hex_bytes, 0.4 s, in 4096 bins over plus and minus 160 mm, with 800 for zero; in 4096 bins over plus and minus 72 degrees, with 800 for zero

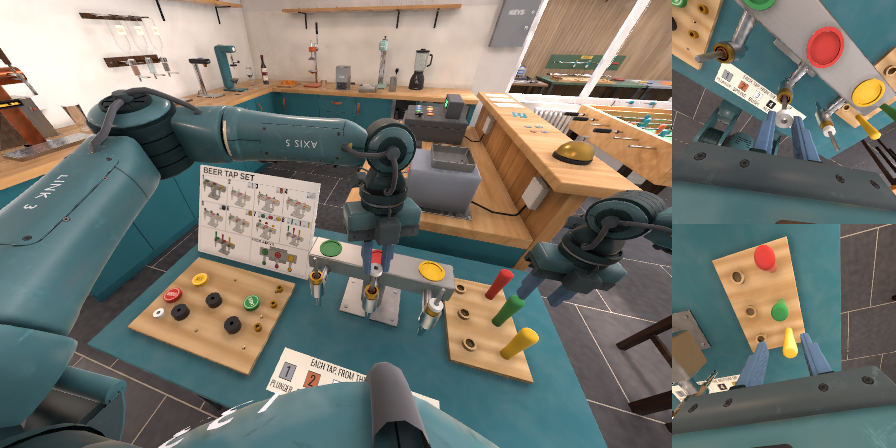R 412 405 254, 0 100 0, 96 0 -29, 46. L 72 317 263, 2 99 -15, 99 0 13, 23. Base. Head 11 40. Camera 591, 0 64 76, 100 0 0

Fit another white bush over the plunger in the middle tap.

800800800800800800960812803877800800800FFF800800800800800
